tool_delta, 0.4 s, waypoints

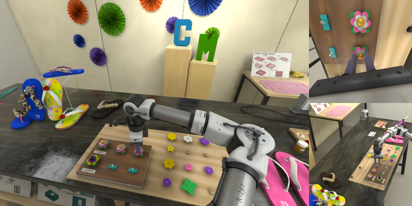R -71 491 416, 0 100 0, -5 0 100, 23. Base. Camera 554, 0 53 85, 100 0 0

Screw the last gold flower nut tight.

R500500500500500387500 B500500500
